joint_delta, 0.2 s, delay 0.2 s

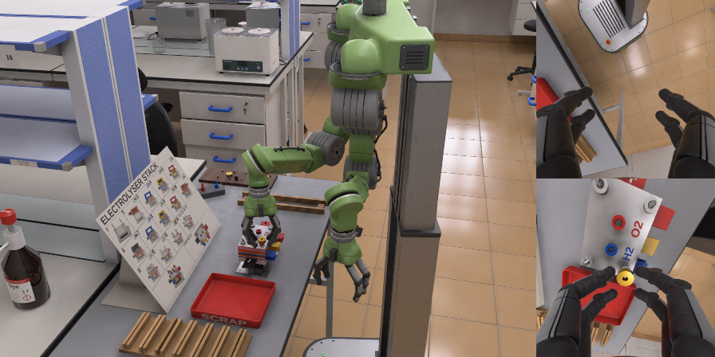R joints -51 -10 53 67 55 -137 -84, 335 138 123, -1 7 -100, -99 -14 0, 26, tips 19 -21 147, 18 21 147, -18 21 146, -18 -21 146. L joints 78 -59 47 123 57 -144 -55, 113 348 131, 0 0 -100, -83 56 0, 93, tips 18 54 147, 18 -54 147, -18 -55 146, -18 55 147. Torso joints 830. Base. Camera 180 1517 1076, 8 -88 -48, -100 -8 -4

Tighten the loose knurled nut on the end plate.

R501540444527586402024499t500500499i500500500m500500500r500500500 L500500500500500500500501t500500500i500499500m500499500r500501500 B500500500
